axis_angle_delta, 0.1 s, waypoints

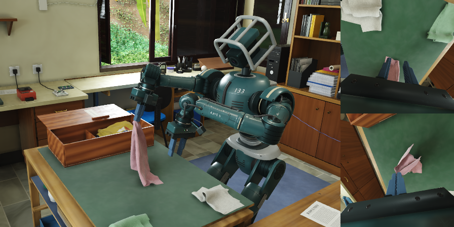R 555 -101 275, 35 1 -94, -94 -1 -35, 2. L 521 134 203, 16 -13 -98, 99 3 16, 33. Base. Camera 1230 1089 764, -55 -77 -32, -82 57 3

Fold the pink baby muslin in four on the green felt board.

right position: 1.4 0.0 3.6; rotation: 0.00 -1.00 0.00 3.5; gripper: 0.1
left position: 0.1 1.6 0.6; rotation: -0.90 0.42 -0.10 5.2
base: 0.0 0.0 0.0
